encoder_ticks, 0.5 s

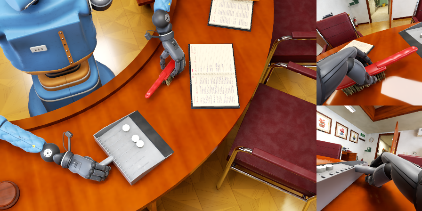R joints 81 14 -84 61 2 3 96, 740 75 27, 23 72 -65, 74 30 60, 0, tips 16 38 122, 24 54 123, 6 51 123, -13 51 121. L joints 74 117 -78 141 50 -40 92, 412 447 55, 21 -31 -93, -80 -60 2, 37, tips 17 -18 124, 26 -71 125, 6 -71 124, -15 -69 121. Torso joints 189. Camera 1279 114 1495, -44 14 -89, 32 95 -1
2973,2210,1092,2737,2074,2085,3140,0,16,38,122,24,54,123,6,51,123,-13,51,121,2888,3377,1159,3649,2615,1590,3098,37,17,-18,124,26,-71,125,6,-71,124,-15,-69,121,189

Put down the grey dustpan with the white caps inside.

2974,2210,1090,2737,2075,2085,3141,46,17,15,123,26,76,125,6,77,125,-15,76,121,2888,3376,1158,3649,2613,1589,3099,66,17,-5,124,27,-88,125,6,-88,125,-16,-88,121,189
